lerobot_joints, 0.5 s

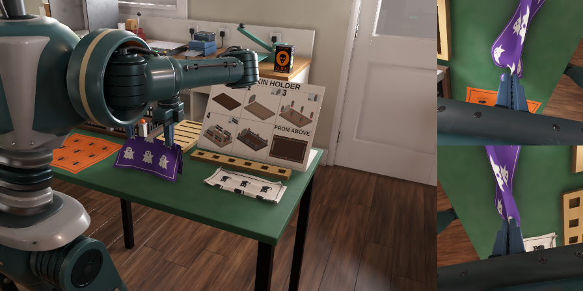R joints 86 26 -104 97 85 -75 -17, 440 -77 122, -1 0 -100, 100 0 -1, 2. L joints 83 27 -101 98 81 -77 -17, 440 78 122, 1 0 -100, -100 0 -1, 1. Torso joints 460. Base. Camera -513 -686 634, 82 38 -42, 43 -90 2
{"right_j1.pos": 86.2, "right_j2.pos": 25.7, "right_j3.pos": -104.3, "right_j4.pos": 97.4, "right_j5.pos": 84.6, "right_j6.pos": -75.0, "right_j7.pos": -17.2, "right_grip.pos": 2, "left_j1.pos": 83.3, "left_j2.pos": 26.7, "left_j3.pos": -100.7, "left_j4.pos": 98.1, "left_j5.pos": 81.4, "left_j6.pos": -77.3, "left_j7.pos": -16.8, "left_grip.pos": 1, "t1.pos": 460.1, "forward.pos": 0.0, "left.pos": 0.0, "turn_left.pos": 0.0}

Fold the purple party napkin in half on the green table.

{"right_j1.pos": 88.5, "right_j2.pos": 25.2, "right_j3.pos": -102.2, "right_j4.pos": 94.4, "right_j5.pos": 87.8, "right_j6.pos": -77.8, "right_j7.pos": -20.3, "right_grip.pos": 0, "left_j1.pos": 85.7, "left_j2.pos": 26.0, "left_j3.pos": -98.4, "left_j4.pos": 95.2, "left_j5.pos": 84.6, "left_j6.pos": -80.0, "left_j7.pos": -19.7, "left_grip.pos": 0, "t1.pos": 459.9, "forward.pos": 0.1, "left.pos": -0.1, "turn_left.pos": 0.0}
